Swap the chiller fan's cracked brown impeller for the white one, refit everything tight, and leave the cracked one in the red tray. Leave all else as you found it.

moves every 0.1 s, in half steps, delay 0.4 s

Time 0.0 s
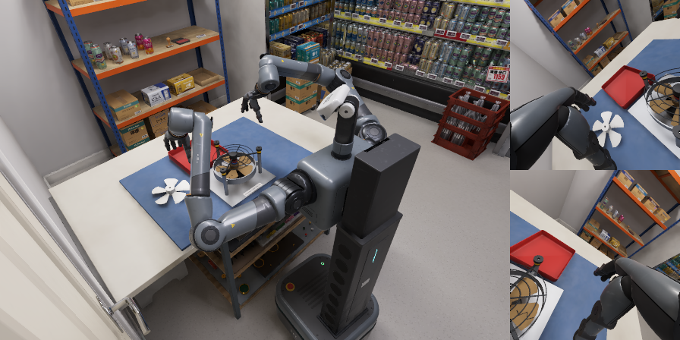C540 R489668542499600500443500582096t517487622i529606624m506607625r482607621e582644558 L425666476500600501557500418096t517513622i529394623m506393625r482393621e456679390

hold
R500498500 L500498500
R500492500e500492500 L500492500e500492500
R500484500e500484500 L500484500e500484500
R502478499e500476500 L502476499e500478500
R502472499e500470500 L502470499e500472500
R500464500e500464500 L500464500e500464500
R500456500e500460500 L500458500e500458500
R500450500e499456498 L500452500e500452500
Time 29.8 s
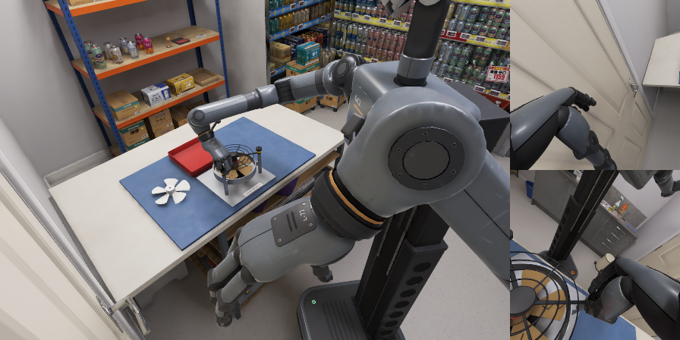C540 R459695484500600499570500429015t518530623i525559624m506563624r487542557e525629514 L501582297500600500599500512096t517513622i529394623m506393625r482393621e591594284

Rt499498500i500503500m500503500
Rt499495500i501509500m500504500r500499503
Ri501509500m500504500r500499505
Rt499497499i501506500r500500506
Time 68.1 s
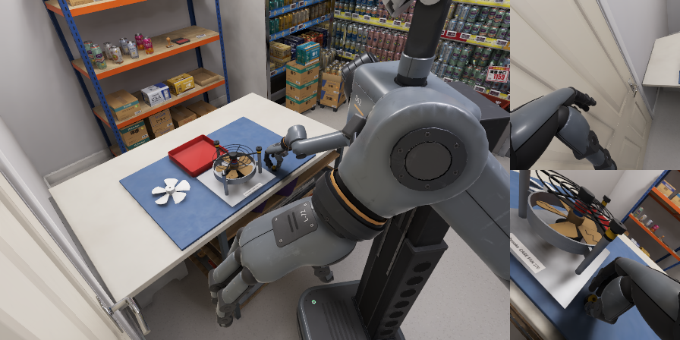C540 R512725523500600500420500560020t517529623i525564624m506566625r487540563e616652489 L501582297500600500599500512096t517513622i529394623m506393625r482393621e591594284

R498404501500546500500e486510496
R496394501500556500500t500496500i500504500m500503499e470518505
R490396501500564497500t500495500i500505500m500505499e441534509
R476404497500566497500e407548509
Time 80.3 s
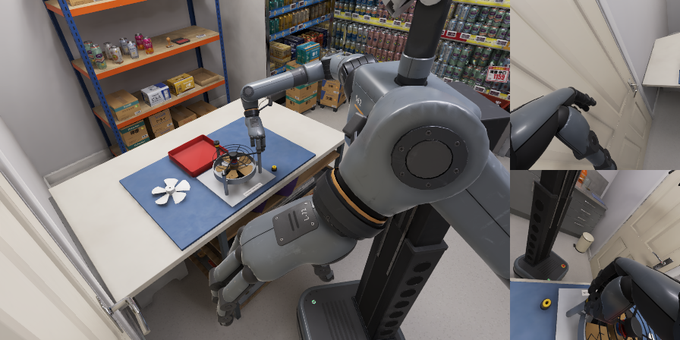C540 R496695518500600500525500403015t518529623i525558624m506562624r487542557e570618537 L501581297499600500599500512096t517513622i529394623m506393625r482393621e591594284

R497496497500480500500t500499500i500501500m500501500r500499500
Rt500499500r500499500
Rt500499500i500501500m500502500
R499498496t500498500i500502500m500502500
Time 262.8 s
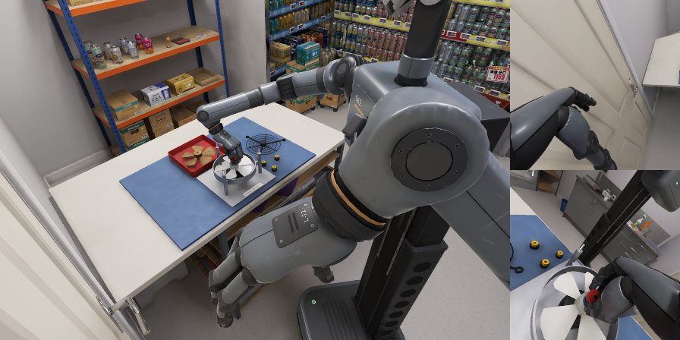C540 R467703511500600500583500444022t517528623i525565624m506568624r487542557e527627517 L501581296500600500599500512096t517513622i529394623m506393625r482393621e591594284

R504502499500604500500
R503502497499606498500
R502502499499606498500e588480545
R502502499500604500500
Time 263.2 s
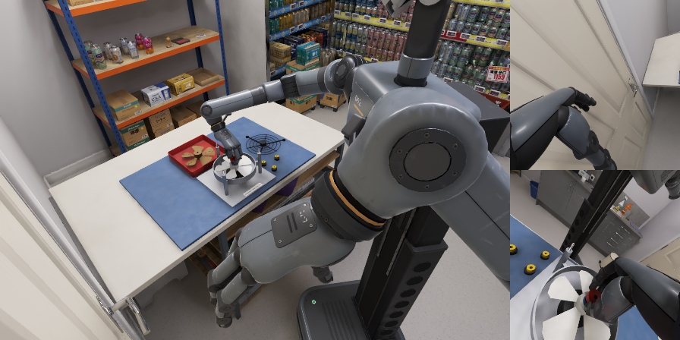C540 R468703511500600500559500419022t517528623i525565624m506568624r487542557e533628521 L501581297500600500599500512096t517513622i529394623m506393625r482393621e591594284

R502502499500600500500
R503504500500598500500
R501504502500588500500
R503504500500576500500e543484510
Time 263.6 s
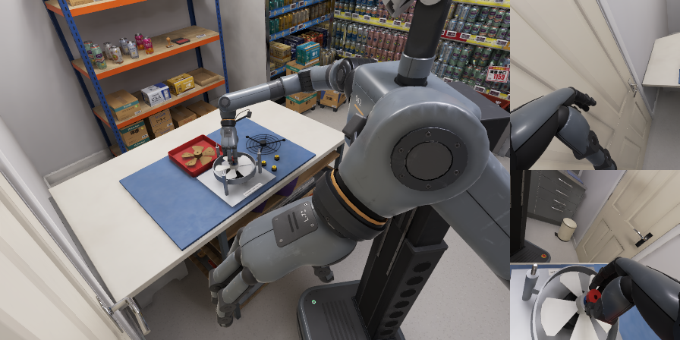C540 R468703512500600500485500401022t517528623i525565624m506568624r487542557e550626530 L501581297500600500599500512096t517513622i529394623m506393625r482393621e591594284

R502504499500570500500e550528496
R500504497500572500500
R500504497500574500500e558596460
R499502498501578502500
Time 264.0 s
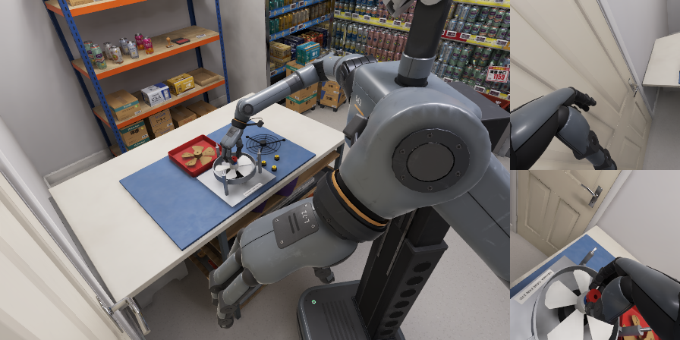C540 R468703511500600500428500430022t516529623i525566624m506568624r487542557e564617536 L502581296500600500599500512096t517513622i529394623m506393625r482393621e591594284

R497502500503590500500
R497502500503602500500
R497502500502606499500e482594412
R496502501502606499500
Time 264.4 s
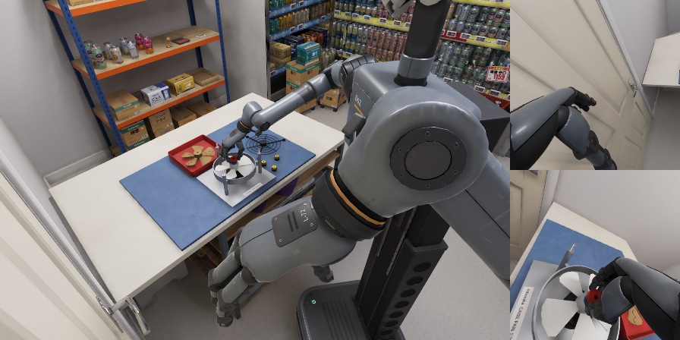C540 R468703511500600499401500484022t516528623i525565624m506568624r487542557e575629532 L501581297500600500599500512096t517513622i529394623m506393625r482393621e591594284

R497502503503606497500
R497502503503606497500
R497500503502606499500e416536416
R498500501502600499500
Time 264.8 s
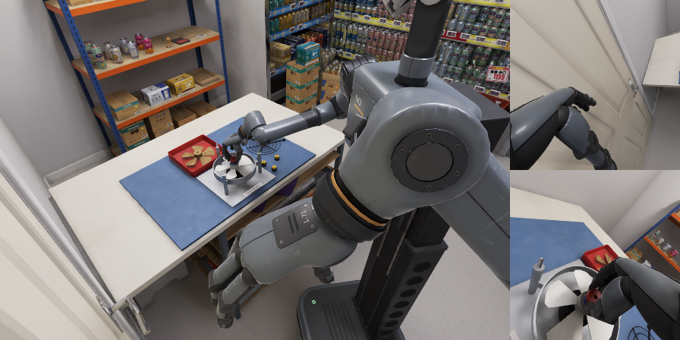C540 R468703511499600499415500553022t517528623i525565624m506568624r487542557e578651515 L501582296500600500599500512096t517513622i529394623m506393625r482393621e591594284

R498500501502584499500
R500500500500562497500t501510498i500496499m500495499
R500500500500532497500t500503500i500499500m500498500
Rt500499500i500501500m500501500
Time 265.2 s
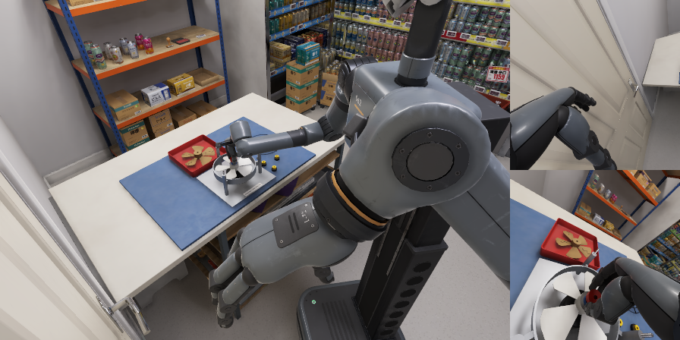C540 R467703511499600499478501598022t517528623i525565624m506568624r487542557e563663497 L501581296500600500599500512096t517513622i529394623m506393625r482393621e591594284

Rt500499500i500501500
R502500499500500500500t501498500i500502500m500502500
Rt500498500i500503500m500502500
Rt500496500i500504500m500504500
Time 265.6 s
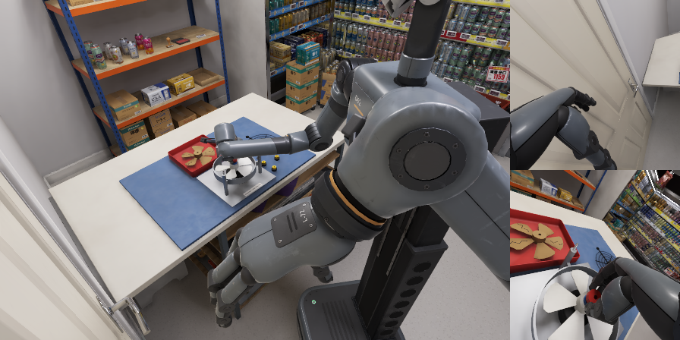C540 R467704511500600500525500597023t516527624i525565624m506568624r487542557e551664487 L501581297500600500599500512096t517513622i529394623m506393625r482393621e591594284

R500500500m500503500
Rt500497500i500503500m500501500r500499504
Rr500499505
Ri500502500r500499505
Rr500499505
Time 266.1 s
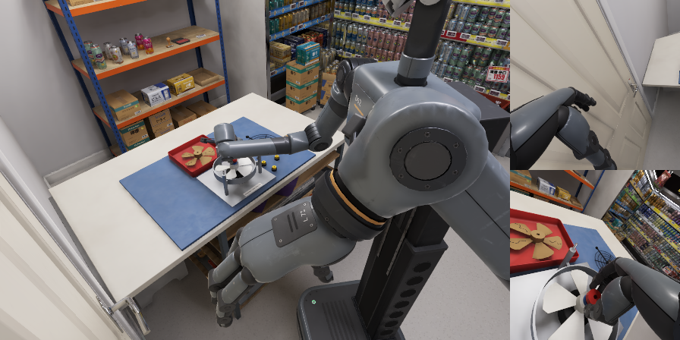C540 R468704511500600500525500597029t516525624i525568624m506571624r487542557e551664487 L501581297500600500599500512096t517513622i529394623m506393625r482393621e591594284

Rr500499505
hold
hold
R503500503500476500500
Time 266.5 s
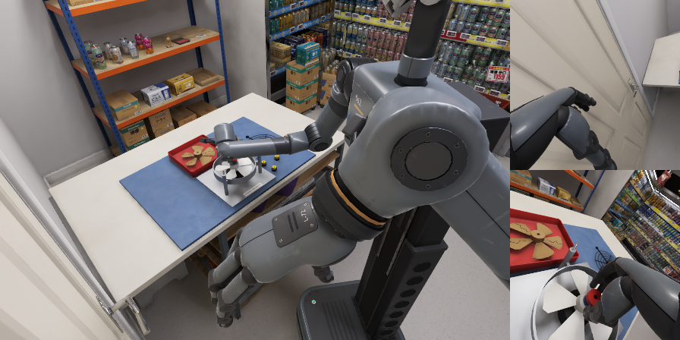C540 R468704511500600500525500597035t516521624i526572624m506573624r487541562e551664487 L501581297500600500599500512096t517513622i529394623m506393625r482393621e591594284

R504500505500448500500e548498546
R504500505500422500500
R501500502500406500500
R502500499500398500500e578468580
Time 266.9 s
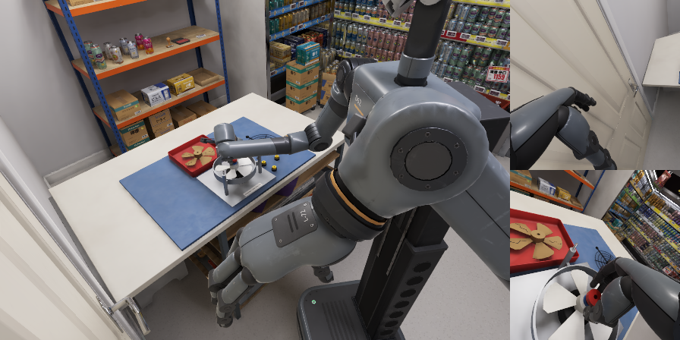C540 R468704511500600500525500597035t516521624i526573624m506573624r487540566e551664487 L501581297500600500599500512096t517513622i529394623m506393625r482393621e591594284

R500500497498394501500
R499500498498394501500
R499500498498396501500e545430585
R500498497498394501500
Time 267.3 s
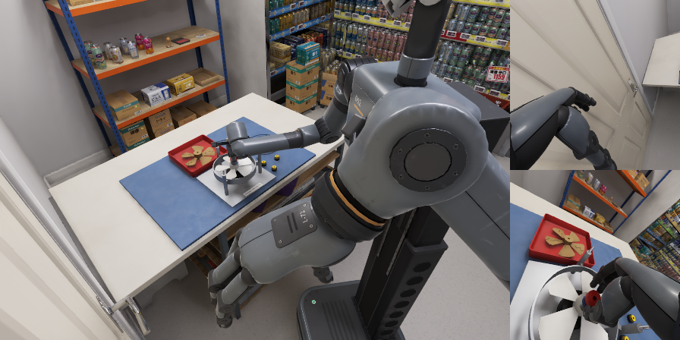C540 R468703512500600500473500596035t516521624i526573624m506573624r487540566e564662498 L501581297500600500599500512096t517513622i529394623m506393625r482393621e591594284

R500498497498396501500
R500500500496406501500
R500500500497414500500
R500498500497422500500
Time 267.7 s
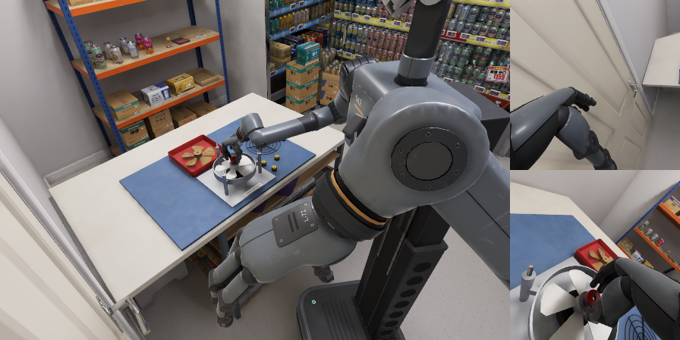C540 R467703512501600501413500549035t516521624i526573624m506573624r487540566e577650516 L501581297500600500599500512096t517513622i529394623m506393625r482393621e591594284

R500498503498428501500
R498498504498432501500
R500496503498426501500
R500494500498414501500
